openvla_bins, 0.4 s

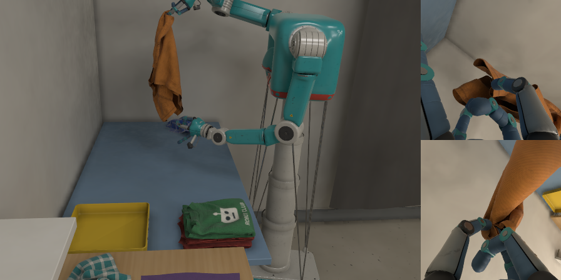R -170 -519 1531, -77 62 15, 13 38 -91, 4, tips 0 -8 123, -17 0 79, 0 9 123, -98 0 106. L -137 -83 1628, -86 -32 40, -49 29 -82, 36, tips 0 10 121, 99 0 106, 0 -39 123, 17 0 79. Base. Camera 786, 4 -92 -38

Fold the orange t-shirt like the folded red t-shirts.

128 128 128 128 128 128 0 128 128 128 128 128 128 128 128 128 128 128 128 128 127 132 132 129 126 74 128 128 128 128 128 128 128 128 128 128 128 128 128 128 128
